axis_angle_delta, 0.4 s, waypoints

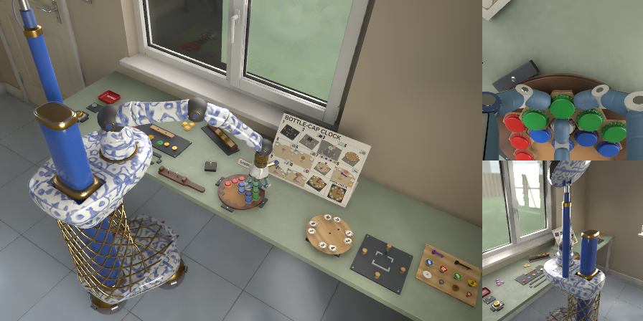R 386 -501 18, 3 9 -100, -86 -51 -7, 30, tips 0 -23 133, 20 11 132, -20 10 133. Base. Camera -749 -1048 1352, 64 35 -69, 53 -84 6

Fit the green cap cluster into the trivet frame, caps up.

position: -0.1 0.0 0.0; gripper: 3.5; thumb: 0.0 -0.4 0.0; index: 0.3 0.2 0.0; middle: -0.4 0.2 0.0
base: 0.0 0.0 0.0
